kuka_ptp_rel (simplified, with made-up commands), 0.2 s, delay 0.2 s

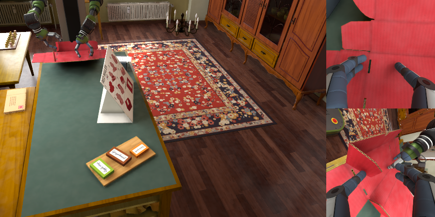R joints 5 -2 93 14 -94 -83, 461 -116 87, 12 80 -59, 17 56 81, 65, tips 0 -42 145, 12 41 147, -12 41 147. L joints -15 -2 82 40 -46 71, 550 72 22, 58 6 -81, 0 -100 -7, 67, tips 0 41 145, 12 -39 147, -12 -48 146. Torso joints 738. Base. Camera 2434 101 942, -75 25 -61, 27 96 6

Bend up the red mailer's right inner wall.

R: PTP_REL {A1 8.59, A2 -0.46, A3 -3.65, A4 2.81, A5 1.39, A6 -9.76}
R: GRIP(66.1)
L: GRIP(63.2)
